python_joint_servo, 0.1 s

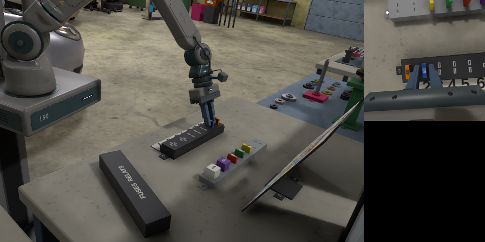R joints -33 43 -5 101 -35 24 77, 602 228 49, 38 -12 -92, -29 -96 0, 19. Torso joints 589. Camera 826 -680 493, -30 85 -44, 91 39 12
arm.servo_j([-0.568, 0.744, -0.083, 1.763, -0.611, 0.417, 1.344])
arm.gripper.move(0.019)
torso.move(0.589)

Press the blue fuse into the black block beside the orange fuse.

arm.servo_j([-0.567, 0.743, -0.082, 1.763, -0.610, 0.418, 1.344])
